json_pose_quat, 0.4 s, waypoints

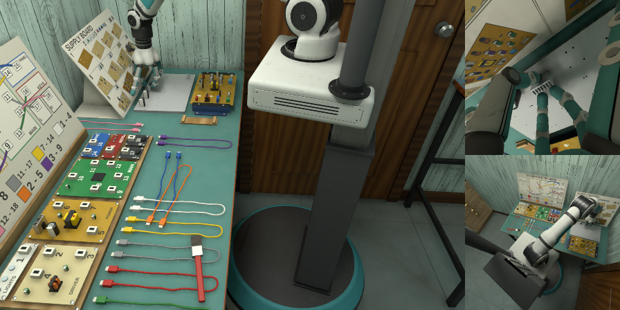R 678 -171 823, 0 0 -100, -96 -28 0, 23, tips 0 -20 147, 113 -37 129, 11 16 147, -11 16 147, -111 -36 131. Base. Camera -31 914 1461, 24 -74 -62, -95 -32 1
{"arm": {"position": [0.678, -0.171, 0.823], "rotation": [0.001, 0.799, -0.601, 0.001], "gripper": 0.023, "thumb": [0.000, -0.020, 0.147], "index": [0.113, -0.037, 0.129], "middle": [0.011, 0.016, 0.147], "ring": [-0.011, 0.016, 0.147], "little": [-0.111, -0.036, 0.131]}, "base": [0.000, 0.000, 0.000]}

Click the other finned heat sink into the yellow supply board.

{"arm": {"gripper": 0.010, "thumb": [0.000, -0.011, 0.147], "middle": [0.007, 0.009, 0.147], "ring": [-0.007, 0.011, 0.147], "little": [-0.112, -0.036, 0.129]}}
